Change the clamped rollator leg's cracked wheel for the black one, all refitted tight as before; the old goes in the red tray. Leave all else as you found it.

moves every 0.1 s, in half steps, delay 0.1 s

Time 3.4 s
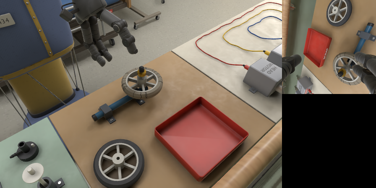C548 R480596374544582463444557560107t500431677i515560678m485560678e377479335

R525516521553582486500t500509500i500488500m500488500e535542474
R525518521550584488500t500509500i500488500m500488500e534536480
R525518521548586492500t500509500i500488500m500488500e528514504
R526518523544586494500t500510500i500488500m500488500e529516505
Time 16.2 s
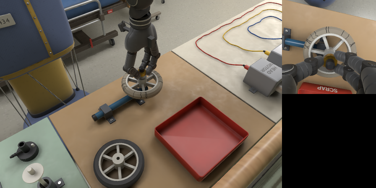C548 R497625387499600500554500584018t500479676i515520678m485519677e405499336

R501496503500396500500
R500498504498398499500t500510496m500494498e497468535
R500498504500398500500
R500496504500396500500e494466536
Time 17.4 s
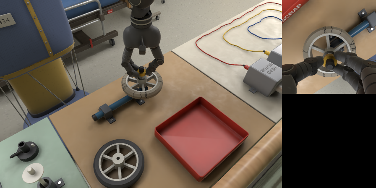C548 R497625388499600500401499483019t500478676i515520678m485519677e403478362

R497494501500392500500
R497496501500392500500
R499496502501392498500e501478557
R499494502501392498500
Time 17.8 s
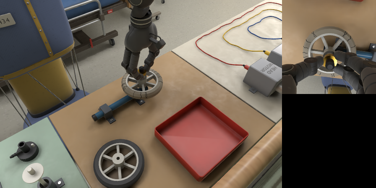C548 R497625388499600500442500419019t500478676i515520678m485519677e402472373

R497494501499396497500
R500496500501404498500e503494520
R500496500500414500500e503500506
R500496500500430500500e502504492
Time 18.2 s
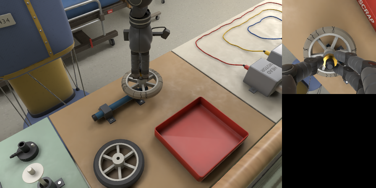C548 R497625388500600500510500401019t500478676i515520678m485519677e402470380

R500496500500450500500t500510496i500492497m500495498e501506482
R500496500500470500500t500504499i500497499m500498499e500508475
R502496501500486500500t500499500i500501500m500501500e502508476
R501496503498512499500t500498500i500502500m500502500
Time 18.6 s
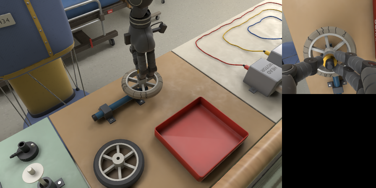C548 R496625388499600500542500409020t500477677i515520678m485519677e402471377

R501496503498536499500t500498499i500503500m500504500
R501498503500568500500t500497499i500505500m500504500
R499498502500592500500t500496500i500505500m500505500
R499500502500604500500t500497500
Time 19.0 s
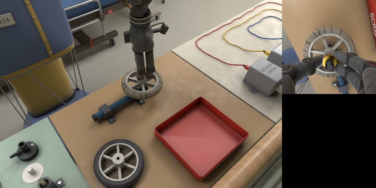C548 R497625388500600500508500400028t500474676i515524678m485523677e402474369

R499498502500608500500m500503501e505530446
R502498501500608500500
R502498501499608502500
R501500503499608502500i500501500e510536453
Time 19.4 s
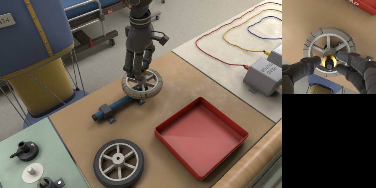C548 R497625387500600500436500423033t500471676i515526678m485527678e402480357

R499500502499608502500
R499498502500608500500e507534458
R499498502500608500500
R499498502499606502500
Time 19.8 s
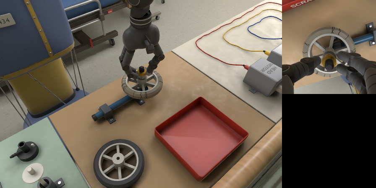C548 R497625387500600501400500492033t500471676i515527678m485527678e403487348

R500498500499606502500
R502500501499608502500e512538466
R499500502499606502500
R499498502497604501500
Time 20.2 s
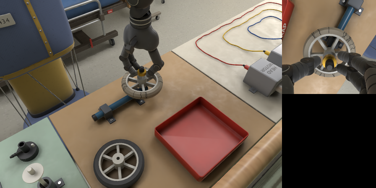C548 R497625387500600501423499564033t500471676i515527678m485527678e405494340

R499498502497602501500e509538471
R499498502500602500500
R498500504500604500500e508536473
R498500504499604502500
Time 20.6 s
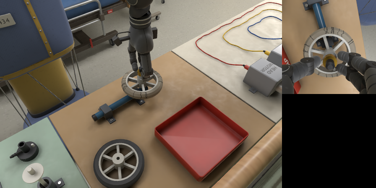C548 R497625387500600500487500599033t500471676i515527678m485527678e406502333

R500498504499604502500
R500498504500602500500e508536477
R499498502500602500500
R498500504499602502500e510534482
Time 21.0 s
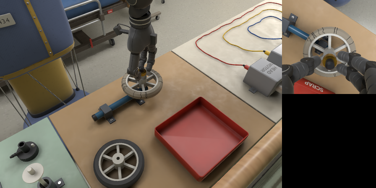C548 R496625387500600500558500581033t500471676i515527678m485527678e407509328

R500500504499602502500
R500500504500604500500e508534481
R501498503500598500500t500504501i500496501m500495500
R499498502500574500500e502502501
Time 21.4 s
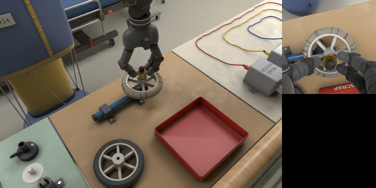C548 R496625387500600500598500520033t500472676i515527678m485527678e409516325

R501498503500548500500t500504500i500495500m500495500e499478515
R500496504498528499500i500498499m500498499e497472519
R500498504500514500500t500509497i500493498m500493498e498482512
R501498503t500519493i500486495m500486495
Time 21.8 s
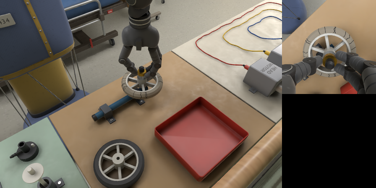C548 R496625387500600500599500488024t500476676i515522678m485522678e408511328

Rt500524489i500482493m500482493
R502498501500500500500t500523490
Rt500524489i500482493m500482493
R501496503498496499500t500525489
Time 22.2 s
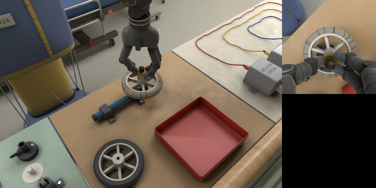C548 R496625387500600500599500487017t500479676i515519677m485518677e408510328

R501496503498478499500t500524489m500483494
R502496501500456500500i500483494
R502496501500428500500e497478514
R502496501500408500500t500522490i500484494m500485494
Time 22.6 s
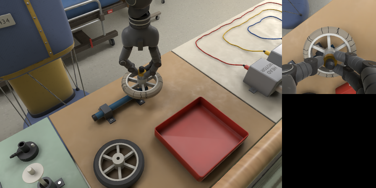C548 R496625387500600500599500517017t500479676i515519677m485518677e407508329

R501496503500398500500e496468523
R501496503500396500500t500520492i500485495m500486495
R501496503500396500500i500486495m500487495e495466527
R501496503500398500500
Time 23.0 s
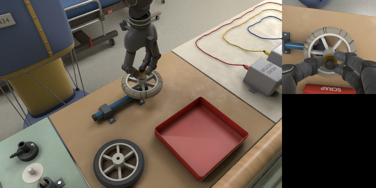C548 R497625387500600500561500579018t500479676i515519677m485518677e406501334

R501496503500398500500t500519492e494466531
R501496503500396500500i500487495m500488495
R500496504500396500500t500517493m500488496e495466534
R501496503501396498500i500488496
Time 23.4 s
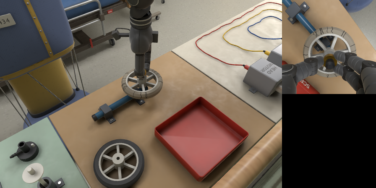C548 R497625387499600500491500600018t500479676i515519677m485519677e405493341

R498496504501396498500e495466534
R498496504498396499500
R498496504498394499500
R498496504500392500500e496468541
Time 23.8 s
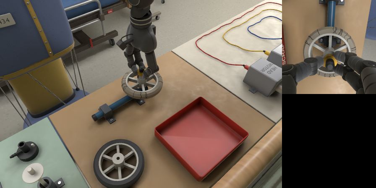C548 R497625387500600500425500566018t500478676i515519677m485519677e404486349

R498496504500392500500t500516494i500489496m500489496
R498496504500392500500e496468548
R499496502501390498500t500515494m500490496
R497496501501392498500i500490496e496472548
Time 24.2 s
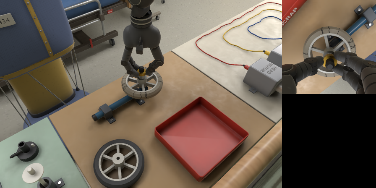C548 R497625388500600500400500493018t500478676i515519677m485519677e403479359

R497496501500392500500
R499494502500392500500
R499494502501392498500t500517493i500489496e500476550
R497496501501392498500i500488496m500489496
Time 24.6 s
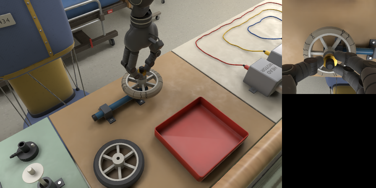C548 R497625388499600500434500425018t500478676i515519677m485519677e402473371

R497494501501392498500t500517493m500488496
R499494502500398500500t500518493
R499494502500406500500e501496519
R500494500501412498500
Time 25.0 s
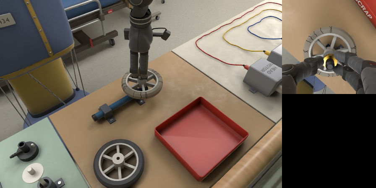C548 R497625388499600500502500400018t500479676i515519677m485519677e402470380

R500496500501430498500t500515494i500488496m500489496e500500500
R500496500498450499500t500512496i500491497m500492497e502504488
R500496500500470500500t500505498i500497499m500497499e500508475
R500496500500486500500t500500499i500501500m500501500e500510475
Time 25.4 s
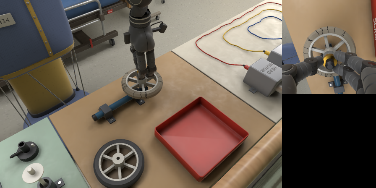C548 R496625388500600500541500409019t500478676i515519677m485519678e402470378

R501496503500510500500t500499500i500502500m500502500
R501496503500536500500t500498500i500504500m500504500
R501498503500568500500t500497500i500504500m500504500
R500498500500594500500t500496500i500505500m500506500
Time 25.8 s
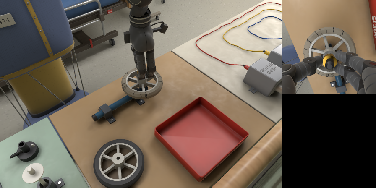C548 R497624388500600500518500402026t500474677i515523678m485523678e402472372

R501498503500606500500t500496500m500504500e506526447
R499498502499608502500t500498500
R501500503499608502500m500501500
R502500501500606500500
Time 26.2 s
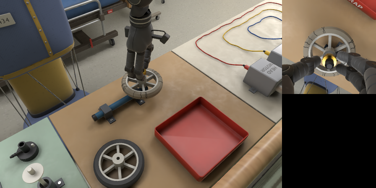C548 R497624388500600500444500417033t500471677i515526678m485526678e402478360

R501500503500608500500e507534454
R499498502499608502500
R499498502499608502500
R499498502499608502500
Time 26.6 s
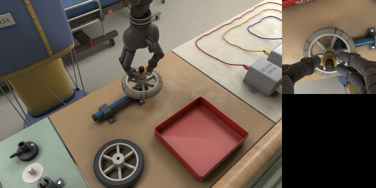C548 R497624387500600501402500481033t500471677i515526678m485527678e403485350

R500500500499608502500e509536462
R501498503497608501500
R501498503497606501500
R499498502500606500500e509538464
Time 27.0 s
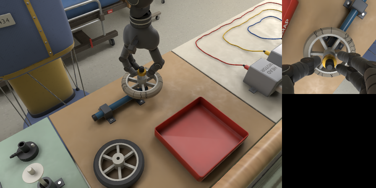C548 R497624387500600500417500556033t500471677i515526678m485527678e404492342

R500500500500604500500
R499500502500602500500
R498498504499602502500e511538472
R498498504499602502500
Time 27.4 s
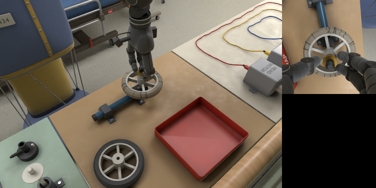C548 R497625387500600500478500598033t500471677i515526678m485527678e405500335

R500498504499602502500e508534477
R499500502500602500500
R499498502500604500500
R499500502499604502500e510536478
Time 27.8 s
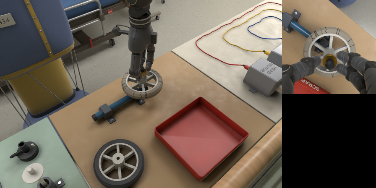C548 R497624387500600500550500587033t500471677i515526678m485527678e407507329

R500500504499602502500
R499498506499602502500e510532485
R500498504500604500500
R501498503500598500500t500505500i500496500m500496500e507526488
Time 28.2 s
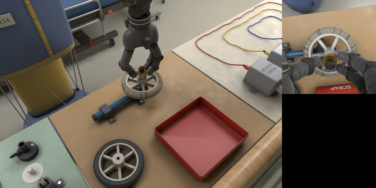C548 R496624387500600500596500529033t500471677i515526678m485527678e408514326

R499500502500574500500e502502501
R500498504498548499500t500505500i500496500m500496500e498480512
R500496504498526499500t500501500i500500501m500499500e497476514
R501498503500514500500t500507498i500496499m500495499e498482512
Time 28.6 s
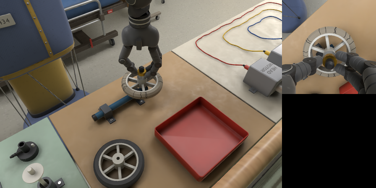C548 R496625387500600500599500489024t500476677i515523678m485523678e408511327

Rt500517494i500488496m500488496
Rt500526488i500481492m500481492
Rt500526488i500482493m500482493
Rt500526488i500481493
R501496503500494500500t500526488m500483494
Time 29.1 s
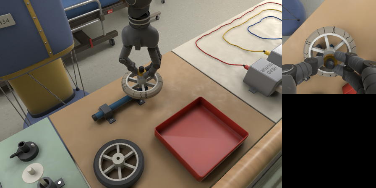C548 R496625387500600500599500486017t500479676i515519677m485518676e407510328

R501496503500478500500
R501496503500456500500m500484494
R501496503500428500500t500524489i500482493m500485494e499478515
R501496503500408500500t500522490i500484494m500487495
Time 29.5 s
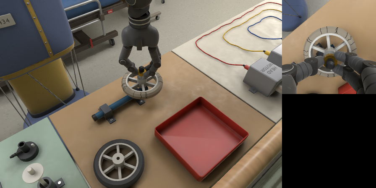C548 R496625387500600500600500508017t500479676i515520677m485518676e407508329

R501496503500398500500t500521491e495466525
R501496503500396500500
R501496503500396500500i500485495m500487496e495466529
R501496503500398500500m500488496
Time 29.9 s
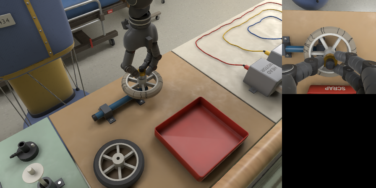C548 R497625387500600500569500573017t500479676i515520677m485518676e406500335

R500496504500396500500e495466529
R500496504500396500500t500520492
R500496504500396500500t500518493i500486495m500488496e495466534
R500496504500396500500t500518493m500489496
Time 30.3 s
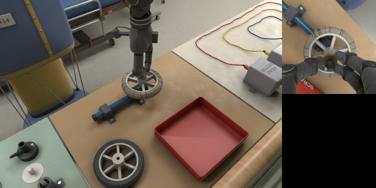C548 R497625387500600500501500600017t500479676i515520677m485518677e404493341

R498496504500396500500t500517493i500488495m500490496e494466536
R498496504501394498500t500516494i500488496m500491497
R498496504501394498500t500515494i500489496m500492497e494466540
R496496503500392500500
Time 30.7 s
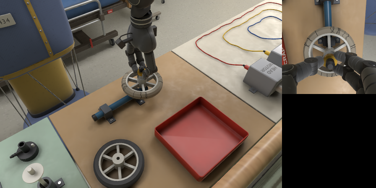C548 R497625387500600500431500573018t500479676i515520677m485518677e403486350

R496496503498392499500i500490496
R498496504500392500500e498470545
R497496501500392500500
R497496501500392500500e498472549
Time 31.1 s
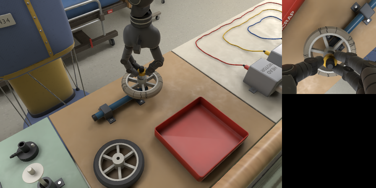C548 R497625388500600500400500503018t500479676i515520677m485518677e403479360

R497496501501392498500t500517493i500489496m500491497
R497494501501392498500e497474551
R497494501500392500500i500488496
R497496501500392500500
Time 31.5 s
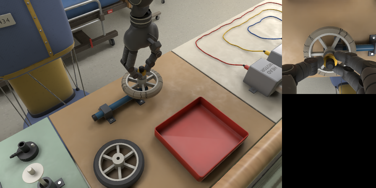C548 R497625388500600500427500432018t500479676i515520677m485518677e402473371

R498494499501392498500e501480556
R498494499501396498500e502484547
R500494500499404497500e502496517
R500494500500412500500t500516494i500489496m500492497
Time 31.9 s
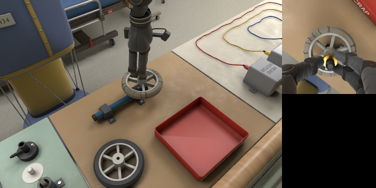C548 R497625388500600500494500400018t500479676i515520677m485518677e402470380

R500494500500430500500e502502501
R500496500500452500500t500512495i500491497m500493498e500506484
R500496500501470498500t500505498i500497499m500497499e499508472
R502496501501484498500t500499500i500501500m500501500e502508476
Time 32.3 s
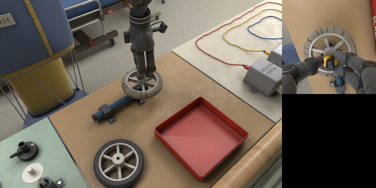C548 R496625388499600500539500408018t500478676i515520677m485518677e402470379

R502496501500494500500t500498500i500502500m500502500
Rt500498500i500503500m500503500
Rt500497500i500504500m500504500
Rm500504500
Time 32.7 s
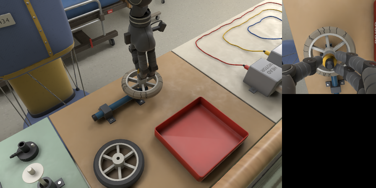C548 R497624388500600500543500410024t500475677i515523677m485521677e402470378

R499496502
R499490502t500498499i500502500m500503500e499504486
R499482502t500499500e494504478
R499480502t500499500e493504476
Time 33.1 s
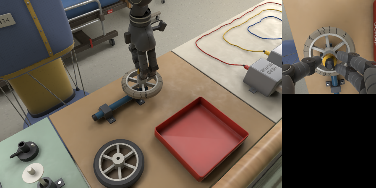C548 R497623388500600500543500410030t500473676i515526677m485525677e401470375

R499480502m500501501e494504478
Rm500501501e499504486
R500494504
hold
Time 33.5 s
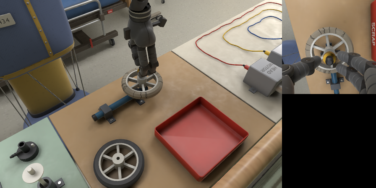C548 R497620388500600500543500410032t500472676i515526678m485527678e400470373

Rt500503501i500498501m500496500
Rt500504501i500496501m500495500
Rt500505500m500495500
Rt500506500i500494500m500495500
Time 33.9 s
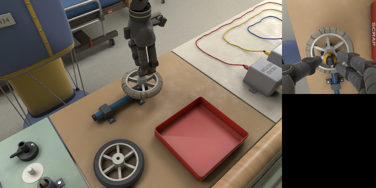C548 R497620388500600500543500410026t500475677i515524678m485523678e400470373

Rt500506500i500494500m500495500
Rt500506500i500494500m500495500
Rt500506500i500494500m500494500
Rt500506500i500494500m500494500
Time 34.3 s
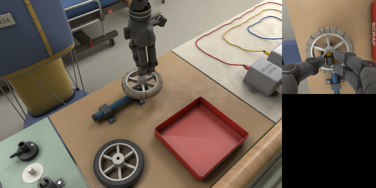C548 R497620388500600500543500410013t500482677i515517679m485518678e400470373

Rt500501500i500494500m500494500
Rt500503499i500497499m500498499
Rt500506497i500496497m500496497
Rt500508496i500495497m500495497
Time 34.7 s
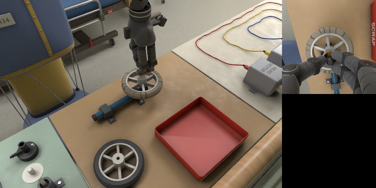C548 R497620388500600500543500410009t500483678i515515679m485515679e400470373

R499498502t500507497
hold
hold
R499478502e494504481
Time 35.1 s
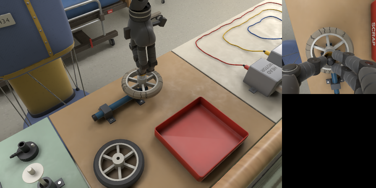C548 R497620388500600500543500410009t500485677i515515679m485516678e400470373

R504460502500502500500e487504470
R515458506500516500500e496506477
R531470515500532500500m500497499
R557488525500556500500
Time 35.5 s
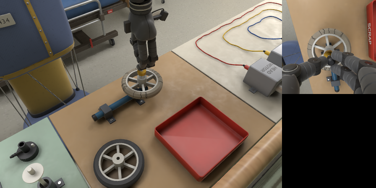C548 R498614388500600500536500407006t500486676i515514678m485514678e399471369

R577504531499576502500
R588512535499588502500
R590512536498592499500
R585516535498592499500
